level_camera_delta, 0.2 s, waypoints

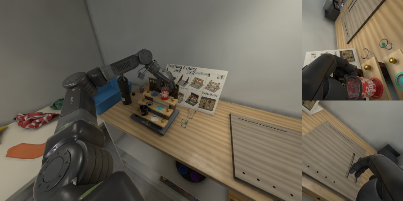R 485 277 -34, 4 100 8, 51 -9 85, 61, tips 14 9 124, 24 85 126, 6 85 125, -10 40 66, -21 39 60. L 77 307 531, 12 94 32, -94 0 34, 41, tips 15 -17 124, 24 -73 125, 6 -72 125, -10 -43 56, -22 -41 51. Base. Head 46 34. Camera 512, -2 59 81, 100 3 0

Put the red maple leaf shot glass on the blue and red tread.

R500500500500500500501t500499500i500500500m500500500r500500500l500500499 L501509499500500500485t500484497i499506499m501509497r500501500l500500500 B500500500
